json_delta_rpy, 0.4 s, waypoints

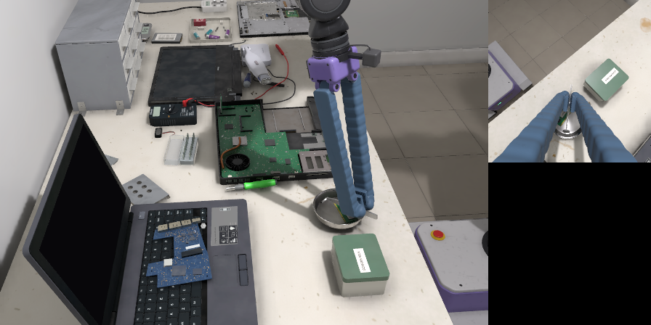R 676 339 69, -21 23 -95, 75 66 -1, 2. Camera 930 1051 748, -3 -78 -62, -100 6 -2

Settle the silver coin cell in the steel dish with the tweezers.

{"arm": {"position": {"x": 0.4, "y": -0.9, "z": -0.7}, "grip": 0.00}}
